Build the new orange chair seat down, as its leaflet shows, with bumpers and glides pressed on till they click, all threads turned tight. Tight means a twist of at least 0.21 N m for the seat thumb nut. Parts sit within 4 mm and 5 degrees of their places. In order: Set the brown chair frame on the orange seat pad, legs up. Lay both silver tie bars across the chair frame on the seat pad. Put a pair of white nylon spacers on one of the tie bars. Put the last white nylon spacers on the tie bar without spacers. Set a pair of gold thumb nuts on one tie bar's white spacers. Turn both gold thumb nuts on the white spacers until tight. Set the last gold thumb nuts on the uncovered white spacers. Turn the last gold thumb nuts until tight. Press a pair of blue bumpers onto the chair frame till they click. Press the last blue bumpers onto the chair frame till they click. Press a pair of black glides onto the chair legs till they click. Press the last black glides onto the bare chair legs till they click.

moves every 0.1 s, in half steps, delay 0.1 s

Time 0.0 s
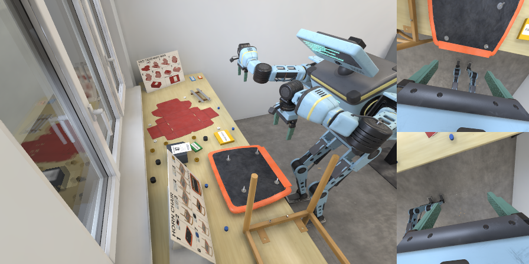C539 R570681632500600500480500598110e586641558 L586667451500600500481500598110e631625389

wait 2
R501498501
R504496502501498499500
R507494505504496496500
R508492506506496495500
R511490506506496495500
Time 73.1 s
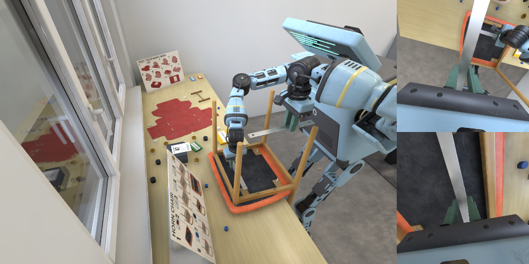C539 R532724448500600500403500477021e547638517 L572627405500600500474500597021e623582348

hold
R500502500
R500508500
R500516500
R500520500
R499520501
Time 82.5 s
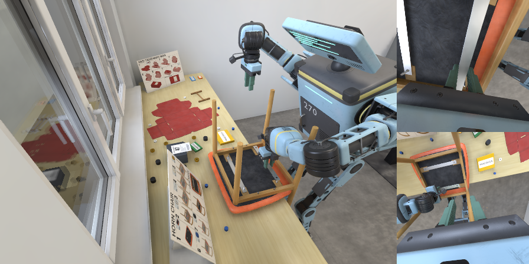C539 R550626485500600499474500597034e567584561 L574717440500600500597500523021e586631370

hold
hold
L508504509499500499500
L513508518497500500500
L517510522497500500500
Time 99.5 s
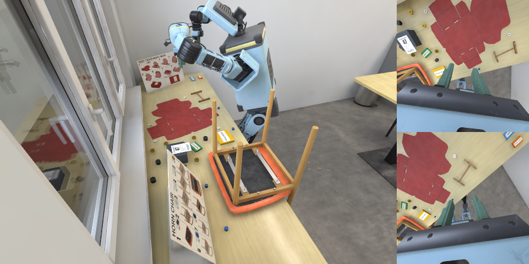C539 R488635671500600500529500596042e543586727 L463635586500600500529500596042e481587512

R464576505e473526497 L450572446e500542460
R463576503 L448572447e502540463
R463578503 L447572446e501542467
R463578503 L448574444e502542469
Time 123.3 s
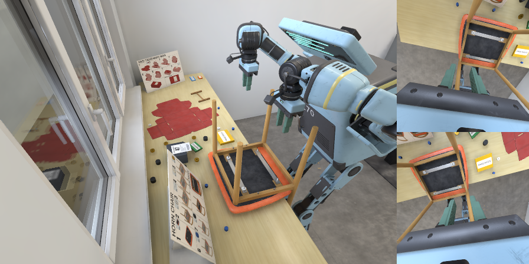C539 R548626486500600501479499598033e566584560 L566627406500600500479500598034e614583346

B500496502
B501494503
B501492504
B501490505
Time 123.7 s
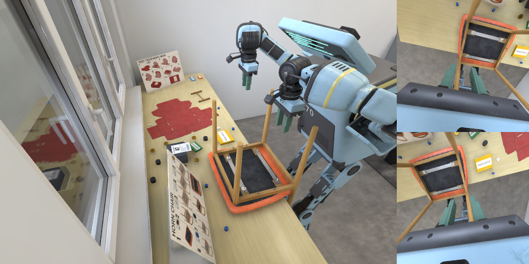C539 R547626487500600501478499598033e565584561 L566627407500600500478500598034e614583347

B501487507
B502485508
B502483509
B502481510
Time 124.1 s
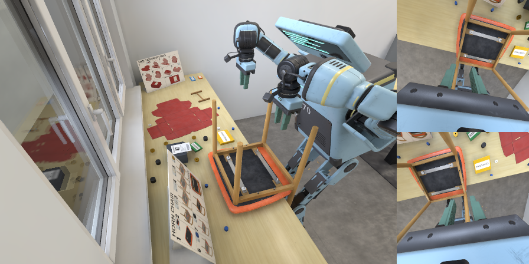C539 R545626490500600501476499597033e562584564 L565627411500600500476500597034e614583352

B502479511
B502477512
B503475513
B503473514
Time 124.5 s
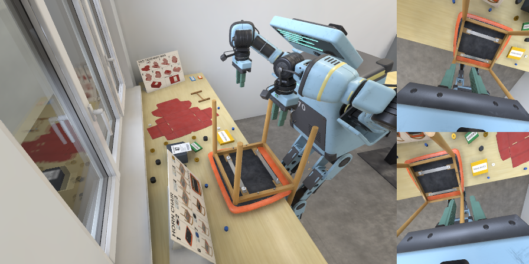C539 R541626495500600501473499596033e556584570 L564627417500600500473500596034e615583359

L499500501 B503472515
B503470516
B504469517
B504467518
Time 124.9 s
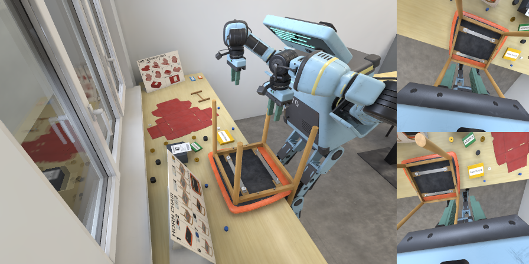C539 R536626502500600501468499595033e547584577 L562627425500600500468500595034e616583369

B504466518
B504465519
B504464519
B504462520
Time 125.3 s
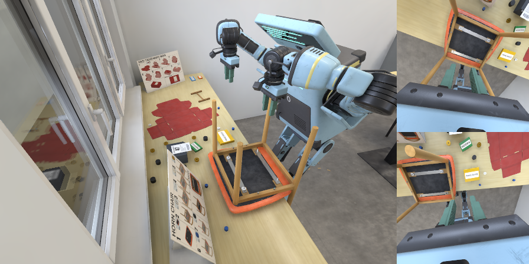C539 R529626510500600501463499593033e536584585 L560627434500600500463500593034e617583382

B505461520
B505461521
B505461521
B505461521
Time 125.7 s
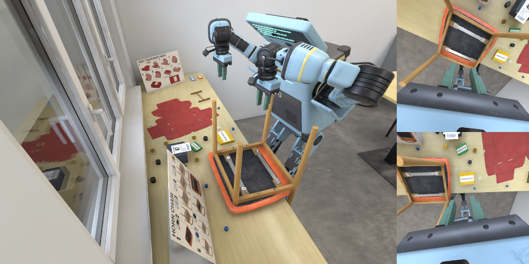C539 R520627519500600501457499590033e523584594 L556627445500600500457500590034e616583396

B505460521
B504460522
B504460522
B505460521
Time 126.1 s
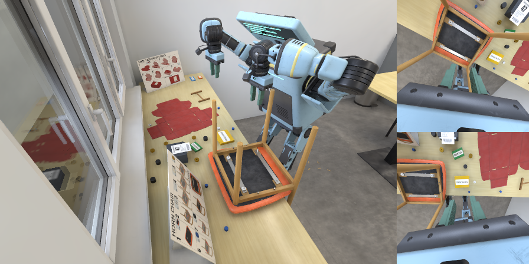C539 R511626526500600501451499587033e509584602 L552627455500600500451500587034e615583410

B505460521
B505461521
B504461521
B504462520
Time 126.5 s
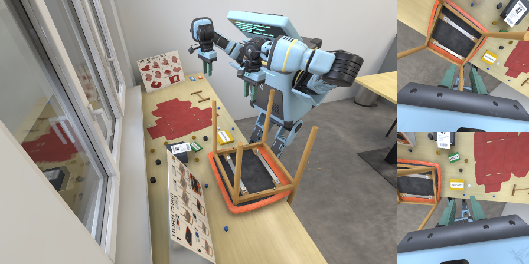C539 R502627534500600501446499584033e495584609 L547627465500600500446500584034e613583424

B504463519
B504464519
B504465519
B504466518
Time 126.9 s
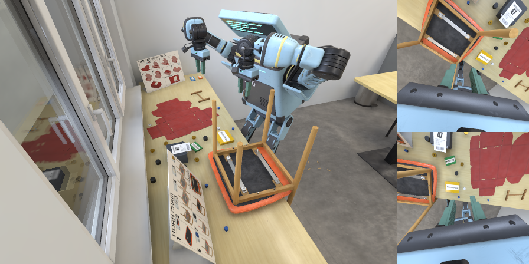C539 R493626540500600501441499581033e481584615 L542627474500600500441500581034e610583438

B504467517
B504469517
B504471516
B503472515
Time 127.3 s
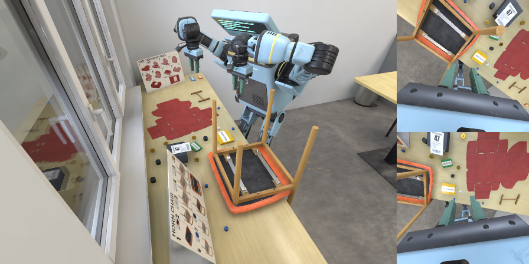C539 R484626545500600501437499577033e468584619 L537627482500600500437500578034e607583449

B503473514
B503475513
B502478512
B502480511
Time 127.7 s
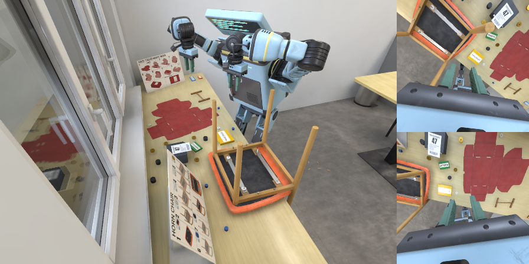C539 R477626549500600501434499575033e458584622 L532627488500600500434500575034e604583458

B502482510
R501500499 B502483509
B501485507
B501488506
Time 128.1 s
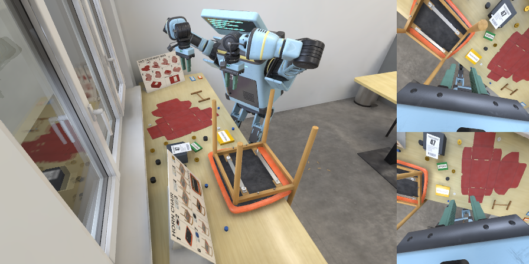C539 R473626551500600501431499573033e451584624 L529627492500600500431500573034e602583465

B501491505
B501493504
B501495503
B500497502
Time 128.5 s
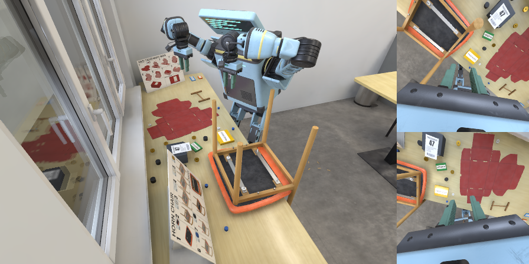C539 R470627552500600501430499572033e447584625 L528627494500600500430500572034e600583468

hold
hold
hold
hold
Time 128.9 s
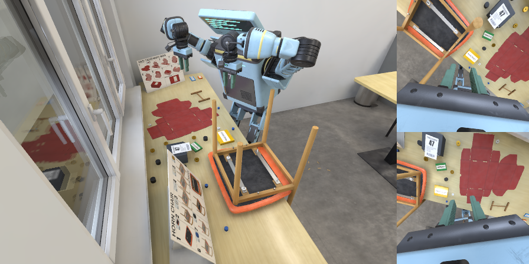C539 R470626552500600501430499572033e446584625 L528627494500600500430500572034e600583469

hold
hold
hold
hold
R483518505500502500508 L498518513500498500500
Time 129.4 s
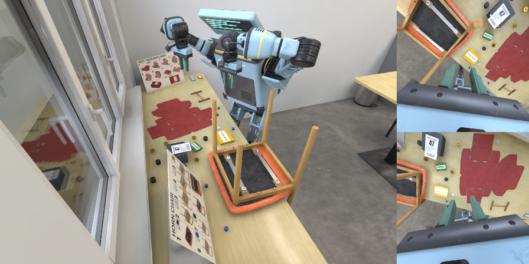C539 R470627552500600501430499572033e446584625 L528627494500600500430500572034e600583469

R464538511500504500500 L495538528
R445560516500506500500 L492558542500496500500
R432572520500506500500 L493570552500494500500
R428578524500508500500 L494578559500494500500e466502504
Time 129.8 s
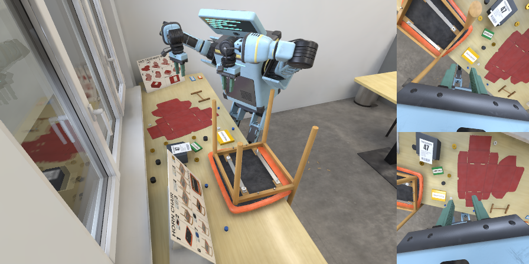C539 R461636555500600501433499574041e443589628 L527636501500600500428500570034e597584468

R425578524500508500500 L492580560500494500500
R425578524500508500500e485542532 L492580560501492501500
R425580524500508500500e488540532 L494582559501492501500
R426580522499508501500e488538529 L494580559500494500500
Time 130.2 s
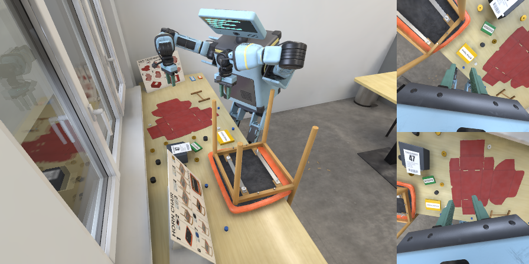C539 R445653560500600501437500578041e439599636 L525654514500600499425500566034e588585469

R426582522499508501500 L492582560501494499500
R425576524499506501500 L491578562501494501500
R425578524500508500500 L492580560501494501500
R425580521500508500500 L494580559501494501500e421522535
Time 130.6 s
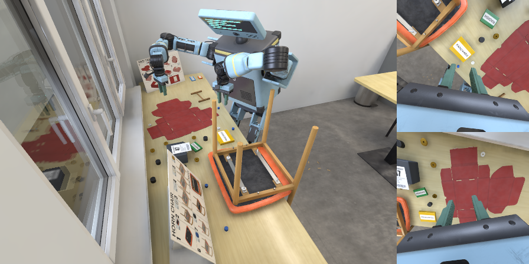C539 R428671565500600500441500581041e437608641 L523672527500600499422500562034e573588473

R425580521501508501500 L494582559500492500500
R425578524500508503500 L492582560500492500500
R425580524499508501500 L492582560501494501500
R425578524499508501500e494530487 L492580560501494501500
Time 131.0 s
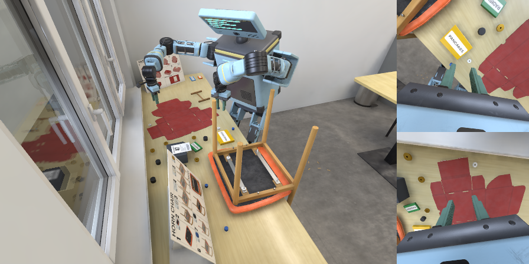C539 R412688569500600501447500584041e435616641 L521690540500600499418501558034e555595481

R426578522499508501500 L492580558500494500500e430550551
R432580520499506501500 L494580551500494500500e439552551
R438580517500506500500 L495578542501494501500e452556542
R454580511 L497576530e464558532
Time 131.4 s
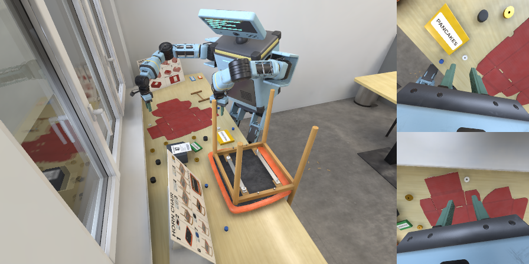C539 R396706574500600500451500587041e434624637 L520708552500600499416501554034e540606491

R471580507500502503500 L497572518e478570514
R486564502 L499556508e492570497
R494544500 L501540501e498550494
R500524497 L500520500
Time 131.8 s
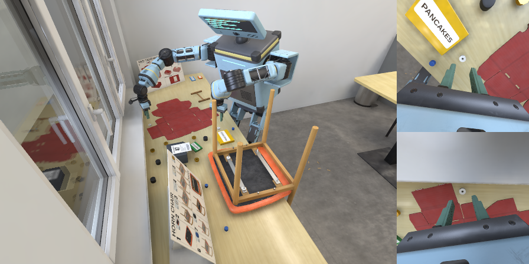C539 R390722576500600500452500588041e434632631 L519722555500600500415500553034e534621495

L500506500
L500500500
hold
R501502501 L500502500
R501516501 L500516500e503528495
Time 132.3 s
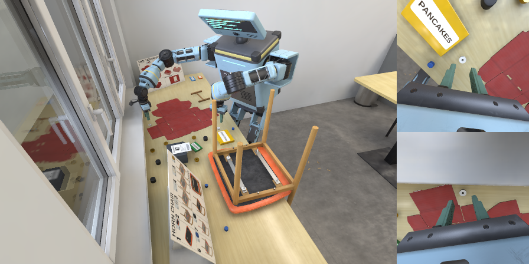C539 R390723575499600500452500588041e434634630 L519724555500600500415500553034e534623495

R503532500499502499500 L501530499e508550488
R503544500 L501540499500498500500e506552492
R503544500 L500544500e506552495
R503544500 L500542500e510556494
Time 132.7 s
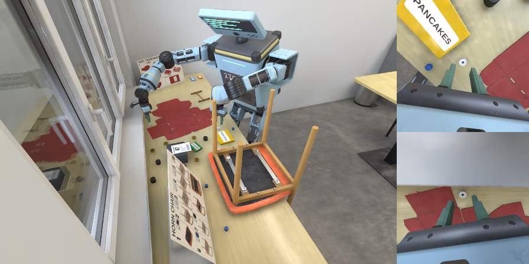C539 R391729576500600500453500588041e434637629 L519729555500600500415500553034e535632493

R501538501 L501538499e509546495
R500530500 L501530499
R500526500 L500524500
R500512500 L499512501
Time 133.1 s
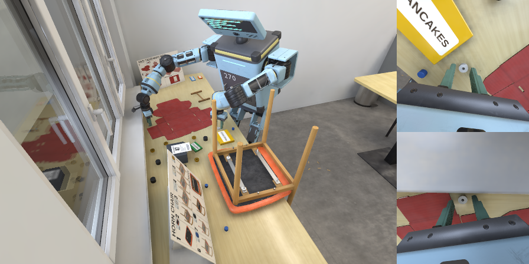C539 R391738576500600500453501588041e435643626 L520738555500600500415500552034e537641492

hold
hold
hold
R499504499503500500460 L500502500500500500466
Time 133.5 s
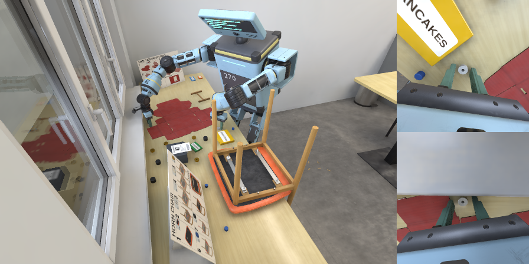C539 R391740576500600499453501588041e435644625 L519739555500600500415500552034e537642493

R497506500503500500460 L499504499
R500504500500500500460 L499504499500502500500
R500504503500500500500
hold
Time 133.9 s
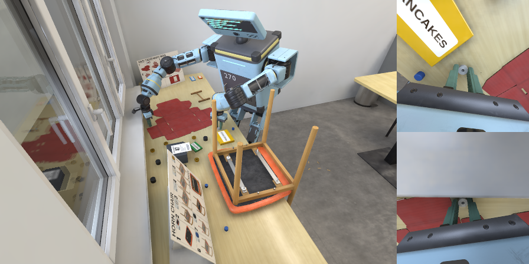C539 R391740575500600500453500588021e435644624 L519740555500600500415500553021e537643493

hold
R500480500 L500482500
R500456500 L500460500
R499434499 L499442499
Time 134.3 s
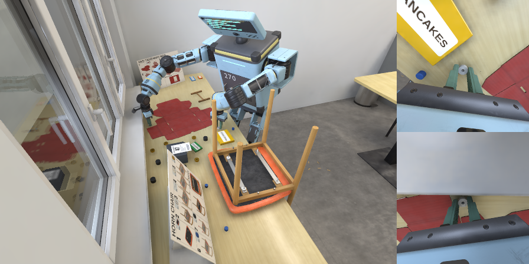C539 R391737576500600500453500588020e435643625 L519737555500600500415500553021e537642493

R501428499 L500436500e501450492
R501416499 L500426500e501442492
R506408498e497448527 L499418499e506442489
R522408494501498499500e500446530 L501412489e515438481
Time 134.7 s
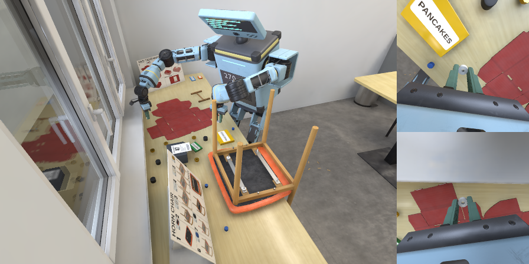C539 R391720575500600500453500588020e434634631 L519722555500600500415500553021e537631490

R542408487501494499500e504450531 L503408479499502499500
R559416482501492499500e504456529 L505412463500504497500
R568418477499494499500e505458527 L505418448501506499500
R574426478499494499500 L506422441500506500500
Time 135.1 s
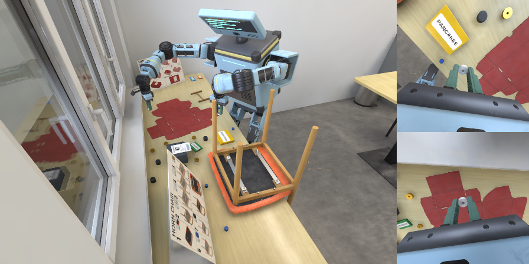C539 R401701573499600500449499586020e434623638 L520702549500600500416500555021e543617485

R572422476500492500500 L506420441500506500500
R572424479501492499500 L508422442499506499500
R574422478500492497500 L506422441499506499500
R572422476500492497500e506464498 L506420441500508500500
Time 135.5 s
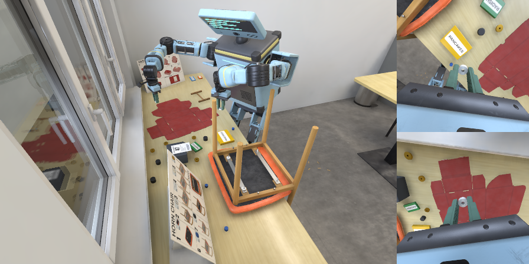C539 R417684568499600500445500583020e435616642 L522685536500600500419500559021e557606474

R572424476501492499500e506460492 L508420442500506500500
R572422476500492500500e507462486 L508420442499506499500
R574422478500492500500e507464486 L506420441499506499500
R571422477500492497500e507460481 L506420441500506500500
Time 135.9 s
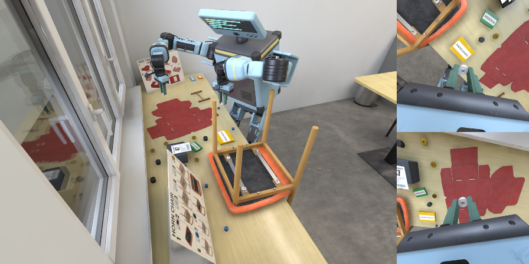C539 R433666563499600500440499580020e437608641 L524667523500600500422500563021e573598468

R572426479500494497500e509460476 L506424441500506500500
R572422476500492500500e512456474 L506420441499506499500e531484496
R571424477500492500500e515454471 L506420441499506499500e547486496
R572426479501492499500 L508424442500506500500e547486496
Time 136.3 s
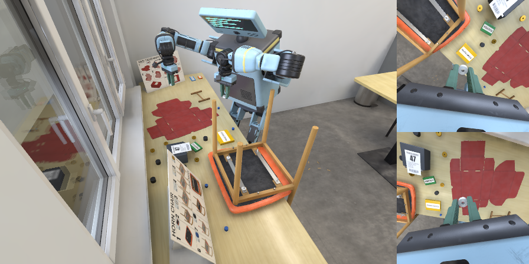C539 R449650559499600500435499576020e439599636 L525649511501600500425501567021e586593465

R571420477500492500500 L508420442500506500500e538484501
R568422477500494500500 L508424445499506499500e531484502
R561436481500494497500 L506438452499506499500e518490503
R546450486 L502452463e513492502
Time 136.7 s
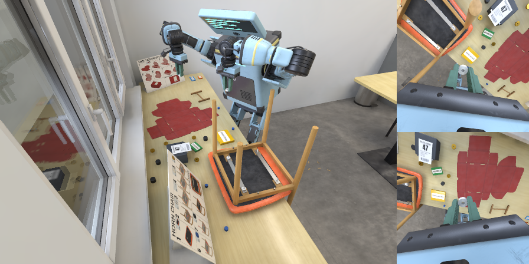C539 R464633554499600500432499573020e443588629 L527632499500600500429500570021e595590465

R530468492500496500500 L500470476500502500500e508492503
R514482495500498500500 L501482489e504496502
hold
hold
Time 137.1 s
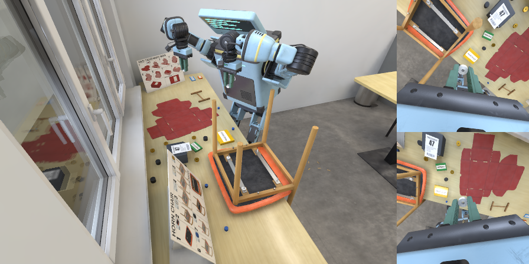C539 R470627553500600500430500571020e446583625 L527626494500600500430500571021e597589466

hold
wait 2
B500501499
B500503498
B499506497
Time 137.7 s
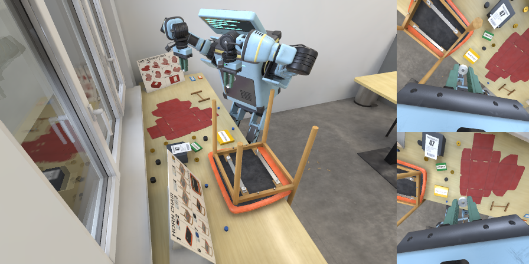C539 R470627553500600500430500571020e446583625 L527626494500600500430500571021e597589465

B499508496
B499511495
B499513494
B499515493
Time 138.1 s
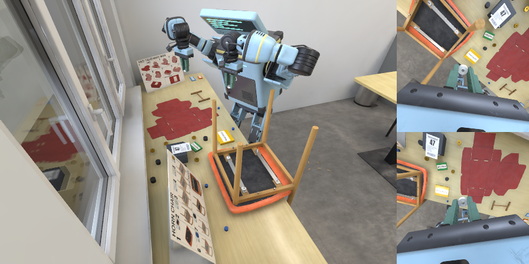C539 R472627552500600500431500572020e449584625 L529626493500600500431500572021e598589463

B498517491
B498519490
B498521489
B498524489
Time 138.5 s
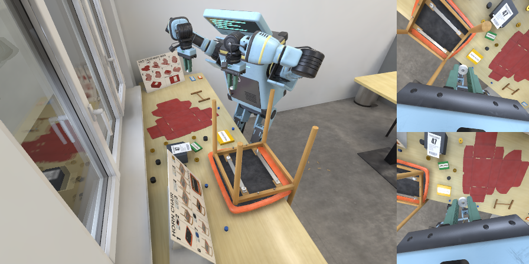C539 R477627549500600500433500574020e456584623 L532626489500600500433500574021e600589457

B498526488
B498527486
B498528485
B497530485
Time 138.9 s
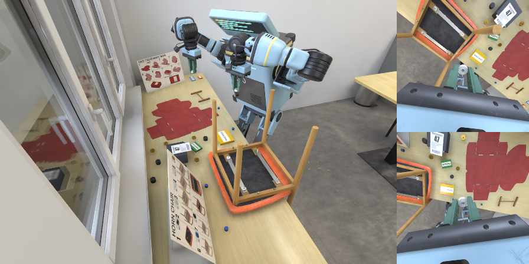C539 R484627545500600500436500577020e466584620 L536626483500600500435500576021e603589449

B497532484
B497533483
B497535483
B497536482
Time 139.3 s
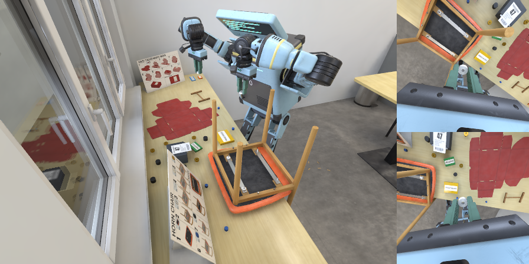C539 R492627541500600500439500580020e477584616 L542626475500600500439500579021e607589438

B497537481
B497538481
B497538481
B497539481
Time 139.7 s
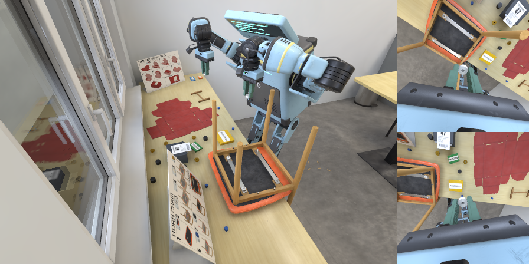C539 R501627534500600500444500583020e491584610 L547626466500600500444500583021e610589425

B497540480
B497540480
B497540480
B497540480
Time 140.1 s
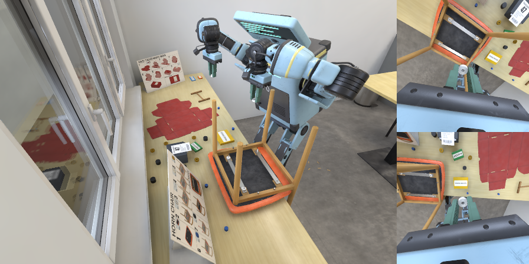C539 R511627526500600500449500586020e505584603 L553626456500600500449500586021e613589412

B497540480
B497540480
B497539480
B497539480
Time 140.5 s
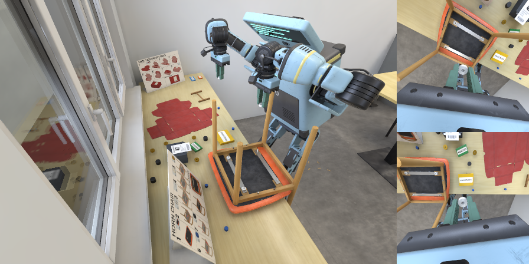C539 R520627518500600500455500589020e519584595 L557626445500600500454500589021e615589397

B497538481
B497538481
B497537481
B497536482
